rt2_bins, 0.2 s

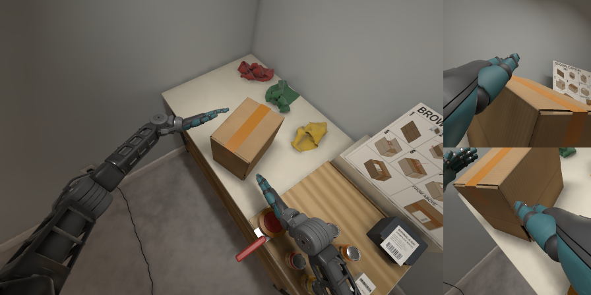R 369 -66 954, -7 81 -59, 96 -11 -25, 30, tips 56 103 75, 27 143 96, 4 153 102, -17 145 97. L 603 104 990, -28 -85 -45, -76 48 -45, 30, tips 55 -104 74, 27 -143 97, 4 -153 102, -18 -145 97. Base. Head 10 62. Camera 224 11 1598, 46 8 -88, 17 -98 0

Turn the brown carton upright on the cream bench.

0 152 127 133 158 125 91 176 128 128 128 128 128 128 128 128 128 128 128 128 125 124 121 104 152 136 178 128 128 128 128 128 128 128 128 128 128 128 128 128 128 128 128 128
